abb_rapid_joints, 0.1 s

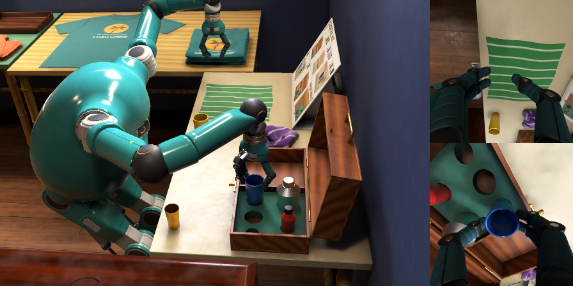R joints 122 78 -75 94 -77 96 74, 553 -276 908, 1 0 -100, -87 50 -1, 47, tips 0 -32 145, 12 32 146, -12 32 146. L joints 126 123 -71 120 -65 105 30, 345 430 972, 0 0 -100, 100 1 0, 35, tips 0 27 145, 12 -26 146, -12 -26 146. Torso joints 326. Base. Camera 640 -1384 1825, -14 81 -57, 99 13 -6
T_ROB_R: MoveAbsJ [121.8,78.2,-74.8,93.6,-77.4,96.2,73.8], vmax, fine, tool0;
T_ROB_R: g_MoveTo 46.8;
T_ROB_R: Set_thumb [0.0,-31.9,145.1];
T_ROB_R: Set_index [11.5,31.8,146.2];
T_ROB_R: Set_middle [-11.5,32.2,146.3];
T_ROB_L: MoveAbsJ [126.1,123.3,-70.9,120.1,-64.7,105.5,29.9], vmax, fine, tool0;
T_ROB_L: g_MoveTo 35.3;
T_ROB_L: Set_thumb [0.0,26.5,145.1];
T_ROB_L: Set_index [11.5,-25.8,146.4];
T_ROB_L: Set_middle [-11.5,-25.8,146.4];
Set_torso [326.4];
Set_base [0.0,0.0,0.0];

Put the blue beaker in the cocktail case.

T_ROB_R: MoveAbsJ [121.2,78.3,-74.9,93.9,-77.6,95.6,73.9], vmax, fine, tool0;
T_ROB_R: g_MoveTo 32.1;
T_ROB_R: Set_thumb [0.0,-17.2,141.0];
T_ROB_R: Set_index [11.5,19.6,143.4];
T_ROB_R: Set_middle [-11.5,20.0,143.6];
T_ROB_L: g_MoveTo 35.8;
T_ROB_L: Set_thumb [0.0,26.9,145.2];
T_ROB_L: Set_index [11.5,-26.2,146.5];
T_ROB_L: Set_middle [-11.5,-26.2,146.5];
